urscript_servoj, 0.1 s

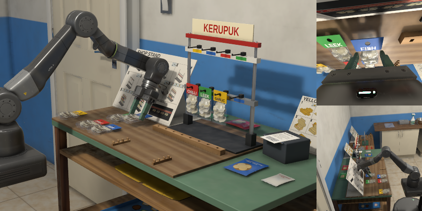R joints 7 56 58 -3 96 -6, 576 -141 52, -50 0 -87, -1 -100 0, 63. Torso joints 392. Base. Camera -590 -1712 617, 61 75 -26, 78 -63 1
servoj([0.1199, 0.9742, 1.0143, -0.0591, 1.6727, -0.1047])
rq_move(108)
set_torso([0.392])
set_base([0.000, 0.000, 0.0000])

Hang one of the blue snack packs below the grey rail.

servoj([0.1709, 0.9202, 1.0470, -0.0649, 1.5794, -0.1532])
rq_move(120)
set_base([0.000, 0.000, 0.0001])
